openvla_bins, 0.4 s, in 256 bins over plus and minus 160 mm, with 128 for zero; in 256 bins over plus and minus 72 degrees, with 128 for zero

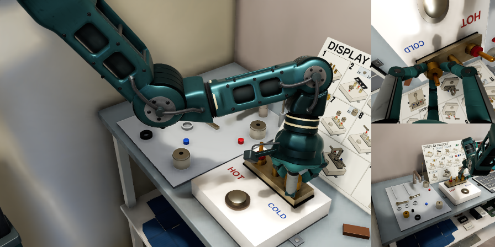R 224 116 845, 14 64 76, 32 -75 58, 31, tips 0 -23 151, 22 13 152, -20 11 152. Base. Camera 693, -4 -80 -59

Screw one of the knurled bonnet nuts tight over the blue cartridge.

129 125 126 125 68 84 55 128 127 128 130 129 129 126 129 129 128 128 128
